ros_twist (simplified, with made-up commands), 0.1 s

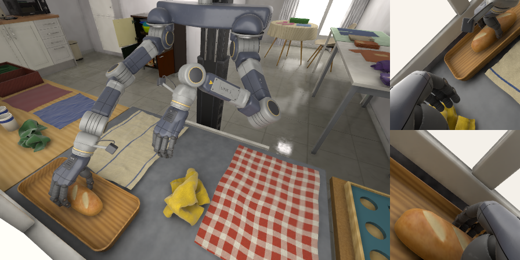R 775 -87 833, 18 -1 -98, 98 -1 18, 60, tips 16 9 124, 21 83 125, 4 85 125, -12 83 122, -28 81 109. L 550 119 951, 0 0 -100, -99 14 0, 44, tips 15 -17 124, 21 -76 125, 4 -76 125, -12 -77 122, -27 -79 109. Base. Camera 880 383 1364, -69 -34 -64, -45 89 1

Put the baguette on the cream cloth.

right_twist: {linear: {x: 0.000, y: 0.000, z: 0.000}, angular: {x: 0.00, y: 0.00, z: 0.00}}
right_gripper: {position: 0.043}
right_thumb: {thumb_x: 0.000, thumb_y: 0.000, thumb_z: 0.000}
right_index: {index_x: 0.000, index_y: -0.016, index_z: 0.000}
right_middle: {middle_x: 0.000, middle_y: -0.021, middle_z: 0.000}
right_ring: {ring_x: 0.000, ring_y: 0.000, ring_z: 0.000}
right_little: {little_x: 0.000, little_y: -0.012, little_z: 0.000}
left_twist: {linear: {x: 0.000, y: 0.000, z: 0.000}, angular: {x: 0.00, y: 0.00, z: 0.00}}
left_gripper: {position: 0.044}
left_thumb: {thumb_x: 0.000, thumb_y: 0.000, thumb_z: 0.000}
left_index: {index_x: 0.000, index_y: 0.000, index_z: 0.000}
left_middle: {middle_x: 0.000, middle_y: 0.000, middle_z: 0.000}
left_ring: {ring_x: 0.000, ring_y: 0.000, ring_z: 0.000}
left_little: {little_x: 0.000, little_y: 0.000, little_z: 0.000}
cmd_vel: {linear: {x: 0.000, y: 0.000}, angular: {z: 0.00}}
